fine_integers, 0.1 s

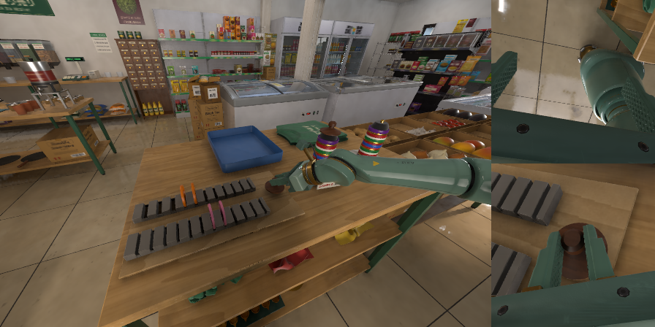R 590 -273 63, 68 41 -61, 51 -86 0, 23. L 433 378 230, -1 0 -100, 0 -100 0, 110. Base. Head -20 34. Camera 220 -30 420, 78 -28 -56, -34 -94 0
58986,-27278,6314,-25264,-6962,-12497,2272,43305,37828,22970,31395,9,-127,11000,0,0,0,-3434,5909

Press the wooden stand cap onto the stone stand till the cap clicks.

58723,-27694,10698,-25376,-6758,-12563,1297,43293,37829,22981,31393,8,-123,11000,-16,-1,1,-3426,5909
